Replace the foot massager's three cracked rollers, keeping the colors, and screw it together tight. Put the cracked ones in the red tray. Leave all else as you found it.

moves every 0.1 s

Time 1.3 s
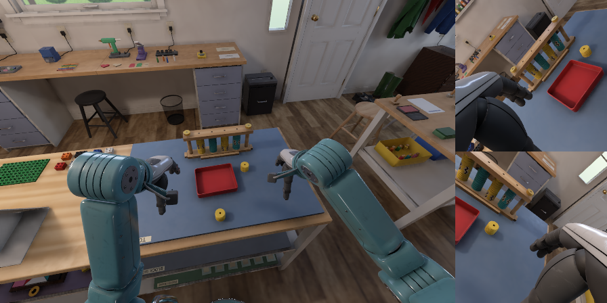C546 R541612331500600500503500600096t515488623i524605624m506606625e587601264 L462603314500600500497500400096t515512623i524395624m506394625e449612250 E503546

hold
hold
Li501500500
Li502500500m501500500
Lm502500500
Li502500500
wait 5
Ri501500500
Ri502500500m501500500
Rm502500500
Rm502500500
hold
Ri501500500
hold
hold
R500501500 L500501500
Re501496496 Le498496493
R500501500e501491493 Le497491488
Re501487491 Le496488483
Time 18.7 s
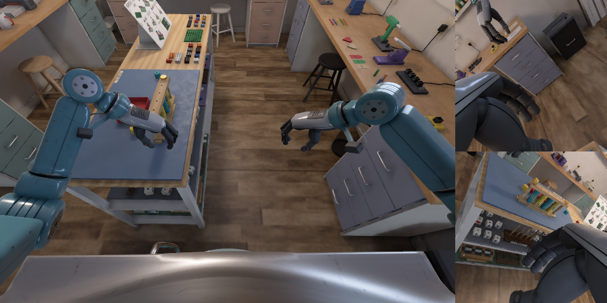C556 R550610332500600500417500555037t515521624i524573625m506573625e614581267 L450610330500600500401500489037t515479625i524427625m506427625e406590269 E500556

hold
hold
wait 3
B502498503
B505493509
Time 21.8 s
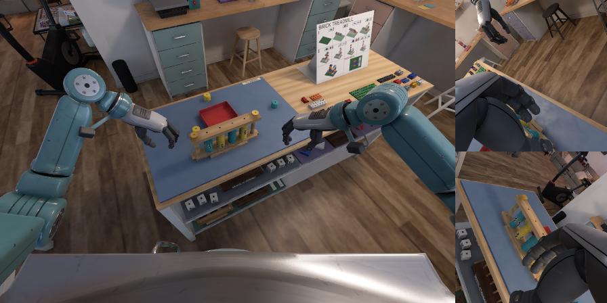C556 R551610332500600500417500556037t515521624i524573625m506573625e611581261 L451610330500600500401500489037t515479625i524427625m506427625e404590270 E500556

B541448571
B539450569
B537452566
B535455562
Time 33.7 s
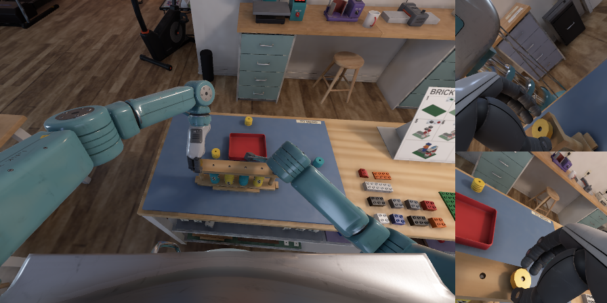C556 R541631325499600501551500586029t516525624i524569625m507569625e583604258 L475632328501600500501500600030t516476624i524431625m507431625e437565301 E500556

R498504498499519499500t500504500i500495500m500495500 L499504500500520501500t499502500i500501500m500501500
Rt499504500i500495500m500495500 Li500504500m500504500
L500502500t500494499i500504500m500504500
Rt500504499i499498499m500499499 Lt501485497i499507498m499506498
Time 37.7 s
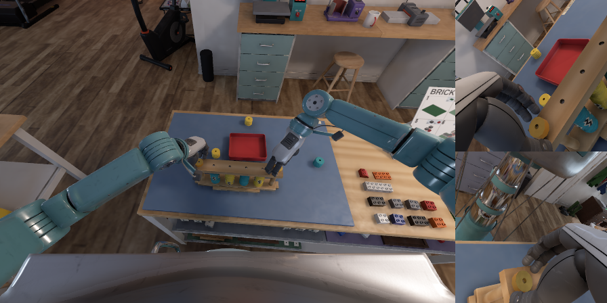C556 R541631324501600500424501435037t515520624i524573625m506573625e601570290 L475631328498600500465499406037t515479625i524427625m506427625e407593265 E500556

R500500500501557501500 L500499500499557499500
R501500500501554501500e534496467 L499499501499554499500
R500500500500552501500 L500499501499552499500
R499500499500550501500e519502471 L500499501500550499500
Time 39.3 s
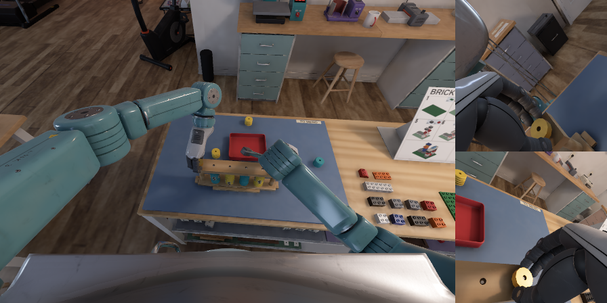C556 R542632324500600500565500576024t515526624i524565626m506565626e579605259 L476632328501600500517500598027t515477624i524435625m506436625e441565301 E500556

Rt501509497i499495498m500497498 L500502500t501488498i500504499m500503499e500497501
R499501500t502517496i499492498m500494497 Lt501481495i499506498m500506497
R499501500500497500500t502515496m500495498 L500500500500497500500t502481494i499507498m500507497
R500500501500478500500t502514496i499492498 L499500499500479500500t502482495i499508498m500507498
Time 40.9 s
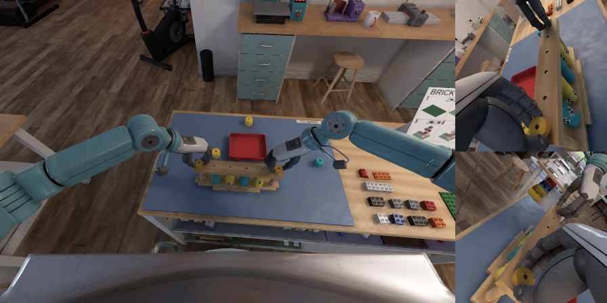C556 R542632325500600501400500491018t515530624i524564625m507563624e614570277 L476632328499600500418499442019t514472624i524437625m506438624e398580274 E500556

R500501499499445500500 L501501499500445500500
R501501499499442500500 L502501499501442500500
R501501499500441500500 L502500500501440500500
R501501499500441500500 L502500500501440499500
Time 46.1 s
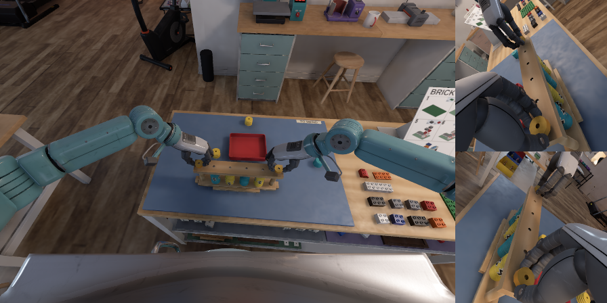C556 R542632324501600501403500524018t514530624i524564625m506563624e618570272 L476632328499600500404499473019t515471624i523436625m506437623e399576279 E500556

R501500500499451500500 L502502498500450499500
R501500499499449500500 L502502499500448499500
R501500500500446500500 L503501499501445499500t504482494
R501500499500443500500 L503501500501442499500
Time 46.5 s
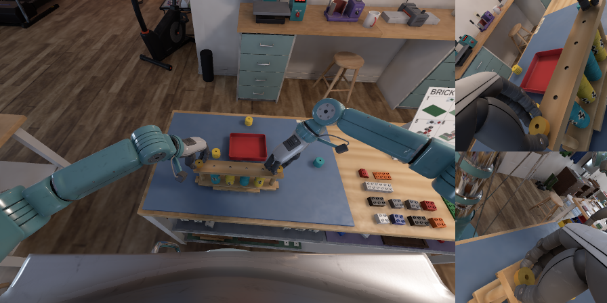C556 R542632324500600501413500451018t514530624i524564625m505563624e607570284 L476632328499600500449499414020t514471624i523436625m506437624e400586269 E500556

R501500499500441500500 L503501500501441499500
R501500499499441500500e457493532 L503501500501441500500
R501500499499441499500 L503501500501440500500
R501500498500445499500t503514496i499491497m500495498 L502500500501443500500t504486496i499505498m500503499
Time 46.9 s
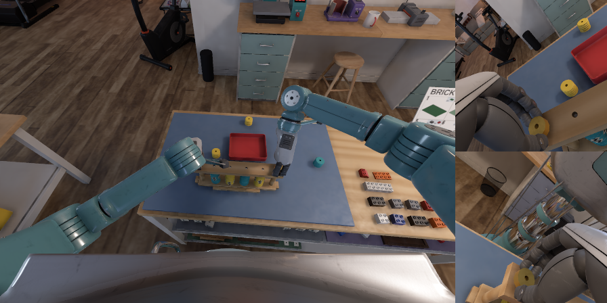C556 R542632324499600500480500402018t513529624i524563625m505562624e589568297 L476632328500600499531499405020t514471624i523436625m506436624e420599265 E500556

R501499498500462499500t501505499i500497500m500499500 L502500500501461500500t501495499i500502499m500501499
R502499498500481499500t500501500i500501500m500501500 L502500500501481500500t500501500i500499500m500500499
Rt500500499i500502500m500502500 L502500500501493500500t500502500m500499500
Rt500500499i500503500m500503500 Lt501502500i500499500m500499500
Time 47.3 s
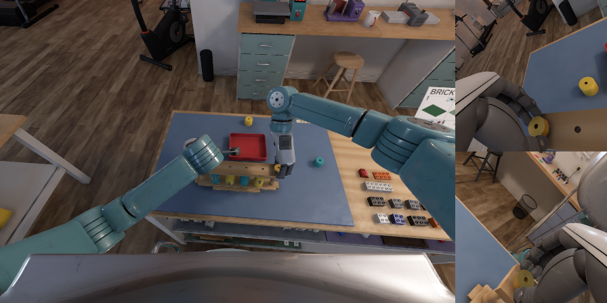C556 R542632324500600500506500400022t513527625i524564625m505563624e583567300 L476632327500600500555500416023t513472624i523434625m506435624e432602265 E500556

R501501500t500499499i500504500m500503500 Lt501503500i500498500m500498500
Rt501495500i500506500m500507500 Lt501506500i500494500m500495500
Rt502494500i500506500m500508501 L500500500m500494500
Rt503494500i500505500m501506501 Li500495500m500494501
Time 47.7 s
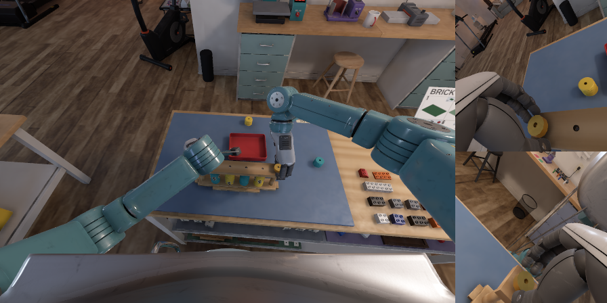C556 R542632324500600500506500400032t513522624i524570625m505570624e583567300 L476632328500600500555500417033t514477624i523430625m506430624e432602265 E500556

R500500500500504500500t502497500 L500499500500504500500m500497501
R500497500500524500500t501500500 L500497501500524500500t501501501
R500495500500546500500e531502486 L499495501500546500500e451487501
R500496499500556500500e541503478 L499496500500557500500e440479503
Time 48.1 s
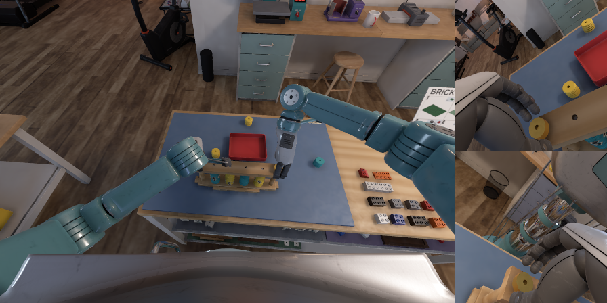C556 R542631324500600500462500407037t515520624i524573625m506572625e589568297 L476631328499600500514500401037t515479624i523427625m506427625e422600265 E500556

R500499499500559501500e544505472 L500498499499559500500e443473505
R500500500500559501500 L500500499499559500500
R500500501500559501500 L500500499500559499500
R500500500500556500500 L500500499500556499500
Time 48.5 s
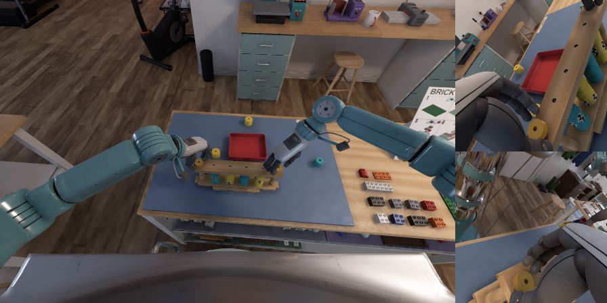C556 R542631324501600500405501468037t515521624i524573625m506572625e607570285 L476631327498600500434499425037t515479625i523427625m506427625e401588268 E500556

R500500500501553500500 L499499500499553499500
R500500500501551501500 L499499501499551499500e496471526
R499500499501550501500e518504471 L499499502499550499500
R498499498500550501500e506523467 L500499501500550499500
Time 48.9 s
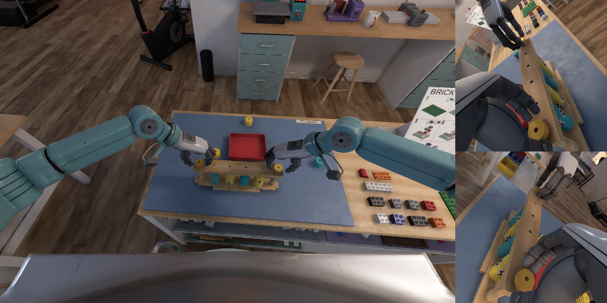C556 R542631324501600500405501532037t515521624i524573625m506572625e618570272 L476631327499600500402499480037t515479625i523427625m506427625e399576278 E500556

R499499499500551501500e493540463 L501499500500552499500
R501500501500554500500 L501499500500554499500
R501501501501557500500e473542477 L500500501499557500500
R500500501501559500500 L500500501500559500500
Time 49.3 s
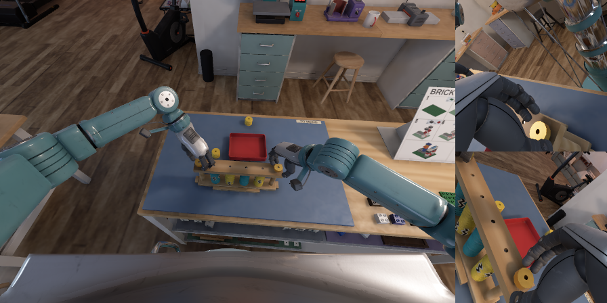C556 R542631324500600500464500593037t515521624i524573625m506572625e612586260 L476631328500600500423500564037t515479625i523427625m506427625e413573290 E500556

R501500501500560500500 L500499500500559500500e552482527
R500500500500560499500t500503500i500497500m500497500 L500500500500559501500t500496500i500502500m500503500
R500502500500560499500t500508500i500491500m500492500 L500502501501559501500t500494500i500508500m500509500
R499504499500554499500t500502500i500499500m500499500 L500503500501554501500i500510500m500510500
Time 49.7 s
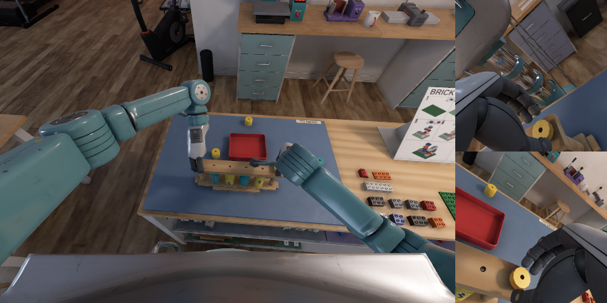C556 R542631324499600500539500592031t515523624i524570625m506570625e589602258 L476631327501600500488500599032t515477625i523429625m506430625e434567300 E500556

R498504498499533499500t501508499i500497499m500497499 L500503500500533501500t500499500i500504500m500505500
R498503498499512499500t500502500i500497500m500497500 L500504500500512501500i500504500m500503500
Rt500503500 Lt500494499i500500499
Rt500502501i500502501m500496501 Lt501486497i500504499m500504498
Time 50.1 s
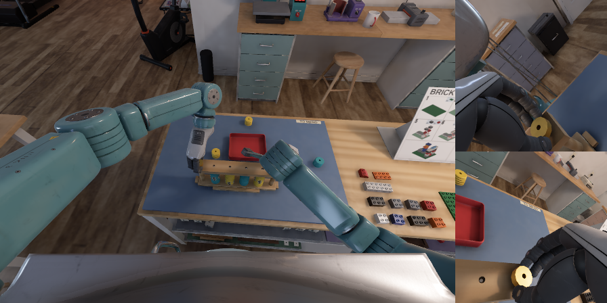C556 R542632324500600500564500577023t515528624i524566626m506565625e579605258 L476632327501600500517500599024t515475625i524435625m506436625e440566301 E500556

R499501500i500503500 Lt501479494i499507498m500507497
R500501500500494500500t500502499i500497499m500499499 L499501500500495500500t501484495i499507498m500506497
R500501500500474500500t501510497i499491498m500496498e531492497 L499500499500474500500t501485496i499508498
R500501500500454500500t501512496i499490498m500495497 L500500499500453501500t501484495m500506497e465507495
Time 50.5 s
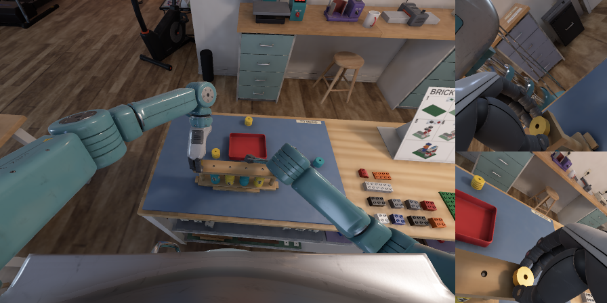C556 R542632324500600500551500586021t516529624i524566625m506563625e584604258 L476632327501600500502500600020t514472624i524436625m506438624e438567300 E500556

R500500500500443500500t501514496i499492498m500495498 L500500499500443500500t503482495i498510497m499507497
R500499500500441500500t501515495i499492498m500495498 L500500499500441500500
R499499499500441500500t501517495i499491498m499494498 L500500499500441500500
R499500499500441501500 L500501499500441499500e448511473
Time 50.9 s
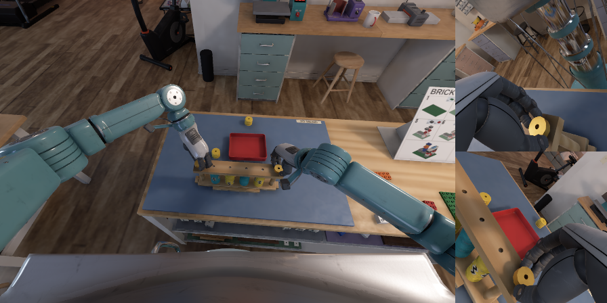C556 R542632324501600500460500592019t515530624i524565625m506562624e608590258 L476632328499600501420499561019t513472624i524436625m505439623e418572293 E500556

R500500499499444501500t502517495i498490497m500493498 L500500499500443499500
R500500499499447501500e522458527 L500500499500446499500
R499500500500449501500e513458535 L500501500500449499500t505481495m501505499
R501500500500452501500e502468534 L501501500500451499500e478515471
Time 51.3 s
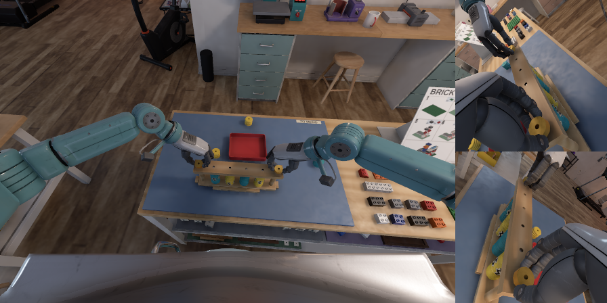C556 R542632324500600501408500538018t515530624i524565625m507562624e618573269 L476632328499600500401499488019t513472624i524436625m506439624e400574282 E500556

R501500500499453500500 L501500499500452499500e488523470
R500500499499451500500 L501501499500451499500
R501500499499448500500 L502501499500449500500
R501500499499445500500 L502501499500445500500
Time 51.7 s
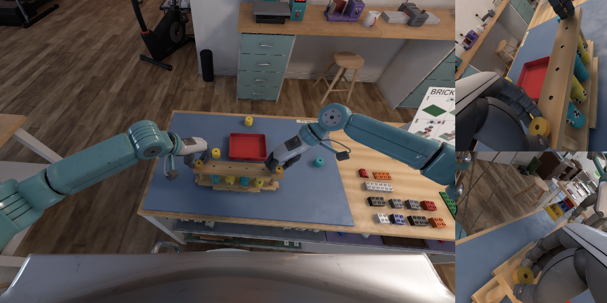C556 R542632324500600501403500477018t516531624i524566625m507563625e611570281 L476632328499600500427499432019t513472624i523437624m506439624e399583271 E500556

R501500498500443500500 L502501499501442500500t507481494
R501500498500441500500 L502501500501441500500
R501500498500441499500e457493532 L503500500500441500500
R502500498499441499500 L503500500500441500500
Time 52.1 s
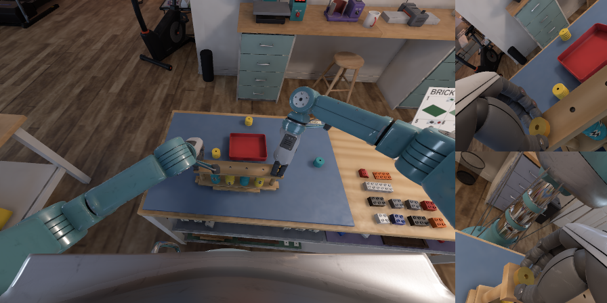C556 R542632324499600501452500412018t514531624i524565625m507563625e594569294 L476632328500600500502500400019t513472624i523437624m506439624e414597266 E500556

R502500499499446499500t502511497i499492498m499494498 L503500499500446500500t505486496i499506498m500504498
R502500499500464499500t501503499i500498499m500498499 L503500498500464501500t501496499i500502499m500501499
R502500499500483499500t501500500i500501500m500501500 L504500498500483501500t500501500i499500500m500500499
R502500498500494499500t501499500i500502500m501502500 L503500499500494501500t500502500i500499500m500499500
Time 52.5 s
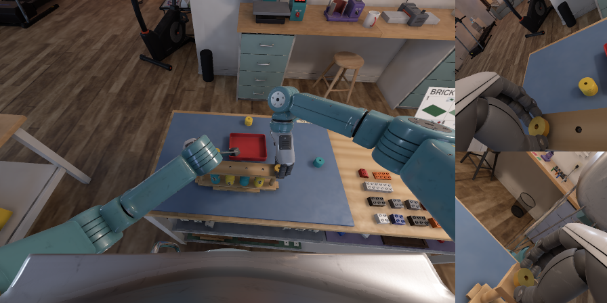C556 R542632324499600500504500400021t514528624i524565625m506563625e583567300 L476632327500600500554500416021t513472624i524435625m506437624e431602265 E500556

Rt501499500i500503500m500503500 Lt500503500i500499500m500499500
Rt501499500i500504500m500503500 Lt500503500i500498500m500499500
Rt501495500i500507500m500508500 Lt501506500i500494500m500493500
Rt502494500i500505500 Li500492500m500491500
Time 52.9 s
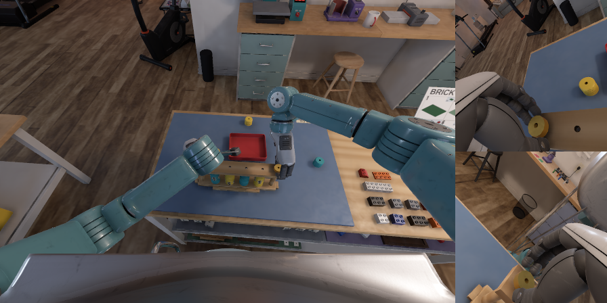C556 R542632324500600500506500400031t514524624i524571625m506570625e583567300 L476632327500600500555500417031t513477624i524430625m506432625e431602266 E500556

Rt502494500 Lt502504500i500491500m500491500
Rt502496500 Li500495500
R500500500500506500500t500499500 L500500500500506500500i500500501m500499500
R500497500500527500500t500501500e516500494 L500497501500527500500i500503500
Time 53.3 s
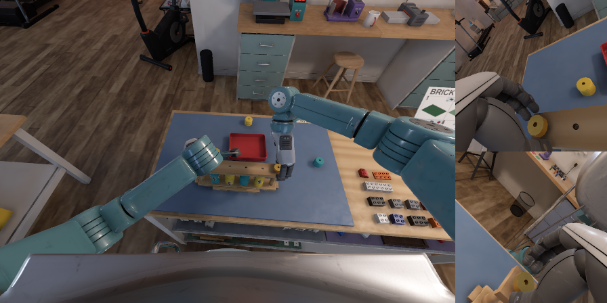C556 R542632324500600500498500400038t516519624i524573625m507573625e584567300 L476632327500600500548500412039t515479624i524425625m506426625e431602265 E500556

R500495500500547500500 L499495500500547500500i500503500m500502500
R500496500500557500500 L500496499500558500500i500502500m500501501e441479503
R500499499500560500500 L500499499499560500500e443471507
R500500500500560501500 L500500499499560500500
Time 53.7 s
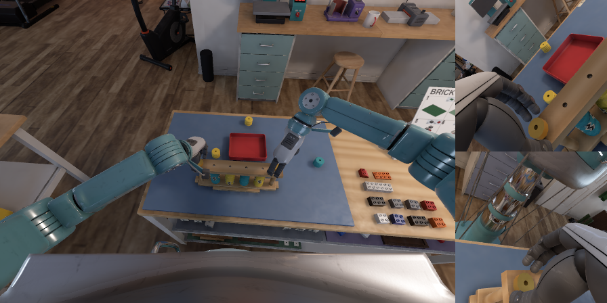C556 R542631324501600500425501434037t516521624i524573625m507573625e599569291 L476631327499600500468499405038t515480624i524427625m506427626e409594266 E500556

R500500500500559501500 L500500499499559499500
R501500500500556501500e538497465 L499499500500557499500
R500499500501553501500 L499499501500554499500
R500499500501551501500 L500499501499551499500
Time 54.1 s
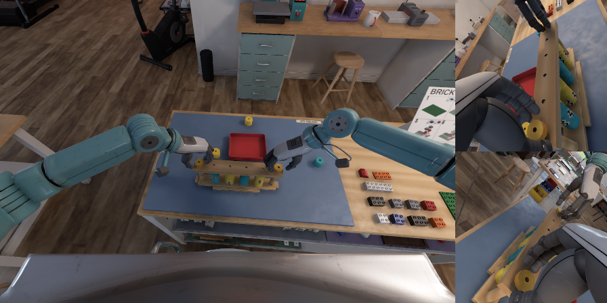C556 R542631324501600500400501499037t516521624i524573625m507573625e615568278 L476631327498600500414499450038t515480624i524427625m506427626e397580273 E500556

R499500499500550501500e514512468 L500499501499550499500
R498500498500551501500e501533463 L500499501499551499500
R498500499500553501500e486549459 L500500501500554499500
R500500501501557500500e474551465 L500500500500557499500
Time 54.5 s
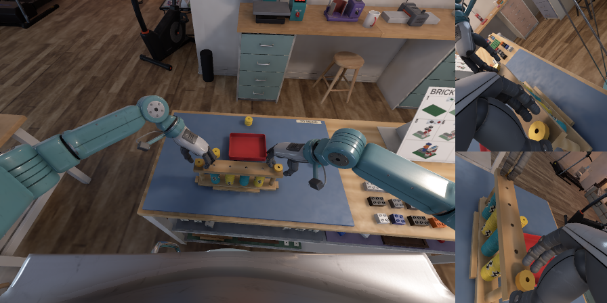C556 R541631323500600500433500574037t516521624i524573625m507573625e616580263 L476631327500600500405500532037t515480624i524427625m506427626e405575285 E500556

R502500501500560499500 L500499500500559500500
R501500501500560500500 L501499500500559500500e551483530
R501500501501560500500 L501500500500559500500
R500501500500560499500t499504500i500496500m500495500 L500501500500560501500t500497501i500505500m500505500
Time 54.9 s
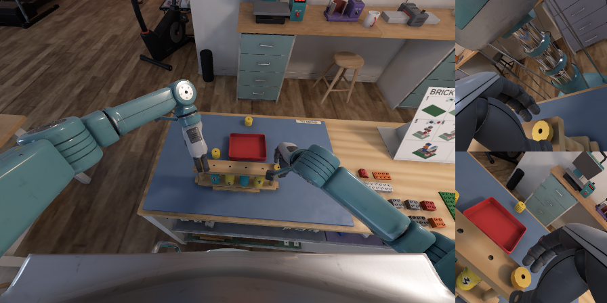C556 R542631324499600500514500599037t516521624i524573625m507573625e599598256 L476631327501600500463501593037t515480624i524427625m506427626e425569297 E500556

R499502499500560499500t499509500i500491500m500490500 L500502500500560501500t500491501m500506500
R499503499499551499500t500503500i500499500m500498500 L500503501501551501500t500490500i500505500
R499504498499529499500t500499500i500499500m500499500 L499504500501529501500t500501500i500505500m500506500
Rt500502500i500501500m500497500 Li500505500m500505500
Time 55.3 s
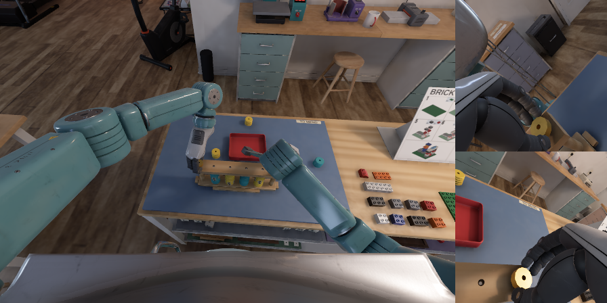C556 R542632324499600500565500576028t515525624i524569625m507568625e577606257 L476632327501600500519500598026t515474625i524433625m506433626e440566301 E500556

R499502499i500501500 L500502500t500495499i500501500m500502499
Rm500495500 Lt501484497i499503499m500503498
Ri500499500m500499500 Lt502477495i499506498m500506497
R500500500500492500500t501507498i500495499m500497498 L500500500500491500500t502479494i499508497m500507497e494499501
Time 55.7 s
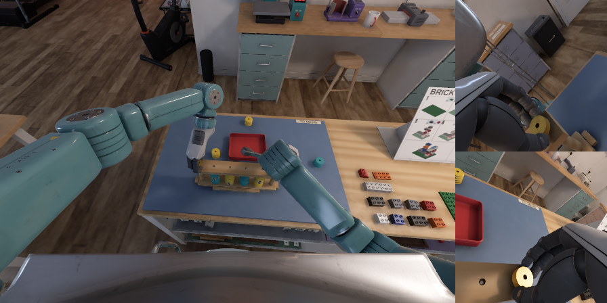C556 R542632324500600500565500576024t515527624i524569625m507563625e576606257 L476632327501600500519500598019t515470624i524435625m506438624e441566301 E500556

R500500500500471500500t502514496i499492498m499494497e534493496 L500500499500469500500t502481494i499510497m500507498
R500500500500453500500 L499501499500450500500t502481494i499511497
R500500500500446500500t501514496i499495499m500494498 L500500498500441500500t504481494
R500499500500444500500t501515496i499494499m500494498 L500500498500440500500e446513482
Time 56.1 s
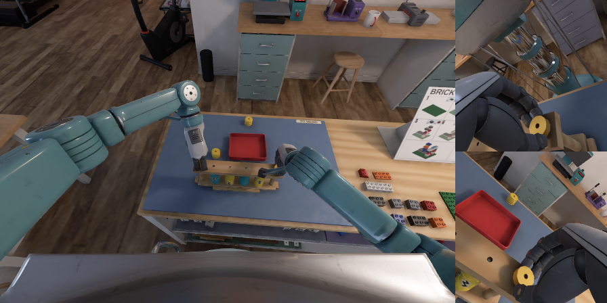C556 R542632324501600500505500600019t516530624i523566625m506562624e594600255 L476632328500600501450499587018t513470624i525436625m507438624e428569298 E500556

R500499500500444500500t501517495i499493499m500493498 L500501498499440499500i498508497
R499500499500444501500m500493497 L500501499499440499500t505483495i498507498m499505498
R499500499499444501500t500518495i499491498m500492497 L500501498500440499500t506485496m499504499
R500500499499446501500 L501501498500441499500
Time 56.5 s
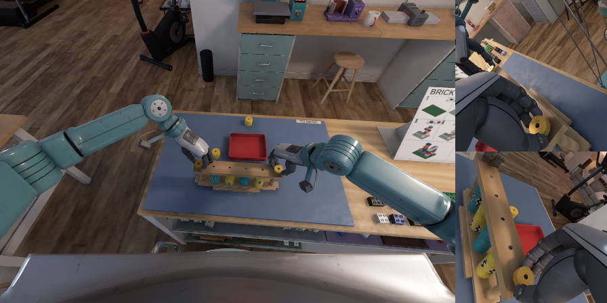C556 R542632324501600500431501572019t515530624i523566625m506562625e613585260 L476632328499600501402498519018t514470624i524436625m506439624e407574287 E500556

R500500500499450501500e516464530 L501501498500445499500m500503499
R500500500499453501500e507469533 L502501499500449499500e480516471
R501500500500454501500 L502501499500450499500t504485496i498507498m500502499
R501500499500453501500 L502501499500449499500t505486496i499506498e500525473
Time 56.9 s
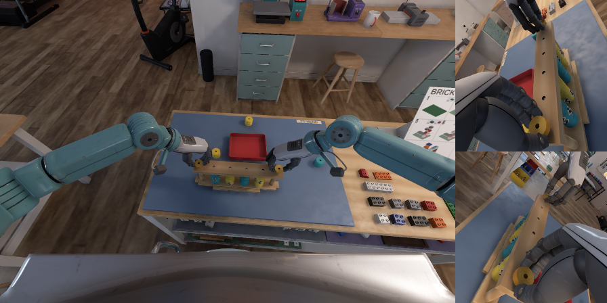C556 R542632324500600501401500511018t514531624i523566625m506562625e616573272 L476632327498600500415499447018t514471624i524436625m506439624e398579275 E500556

R500501499499451500500 L503501499501448499500
R500501499499448500500 L503501499501444499500
R501500499500445500500 L503500500501441499500t505482495i499507498m500503499
R501500499500444500500 L503500500501439499500t506479494m500504499
